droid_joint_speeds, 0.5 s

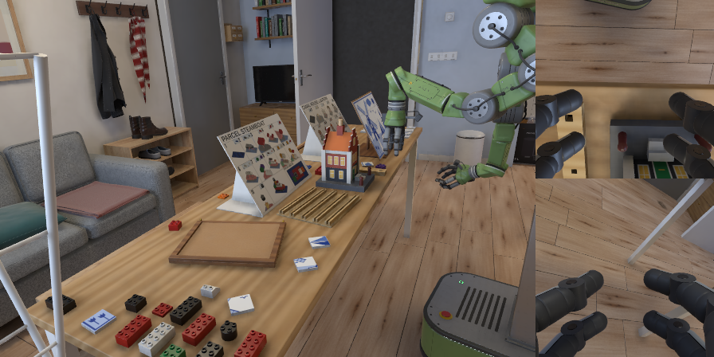R joints 80 -39 52 22 112 -66 -70, 322 -364 636, 88 -22 -42, 5 -84 55, 29, tips 18 -23 147, 18 22 147, -18 22 147, -18 -22 147. L joints -16 -46 88 67 53 -140 -11, 389 114 895, 1 1 -100, -17 99 1, 65, tips 18 41 147, 18 -40 147, -18 -40 147, -18 40 147. Torso joints 712. Base. Camera -82 1417 1278, 61 -72 -34, -78 -63 -7

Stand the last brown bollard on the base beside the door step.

[0.00, 0.00, 0.00, 0.00, 0.00, 0.00, 0.00, 0.76, 0.000, 0.000, 0.000, 0.000, 0.000, 0.000, 0.000, 0.000, 0.000, 0.000, 0.000, 0.000, -0.12, -0.38, 0.09, 0.28, 0.00, 0.00, 0.11, 0.45, 0.000, 0.000, 0.000, 0.000, 0.000, 0.000, 0.000, 0.000, 0.000, 0.000, 0.000, 0.000, 0.000, 0.000, 0.000, 0.000]
